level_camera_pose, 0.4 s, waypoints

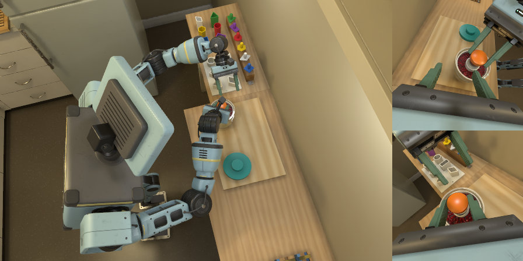R 8 1302 686, 25 65 72, 95 0 -32, 43. L 44 1291 759, 19 66 -73, -97 -1 -25, 68. Base. Camera 1456, -7 91 40, 100 8 0
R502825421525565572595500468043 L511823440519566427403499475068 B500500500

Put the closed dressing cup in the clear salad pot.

R502831422525565572595500468033
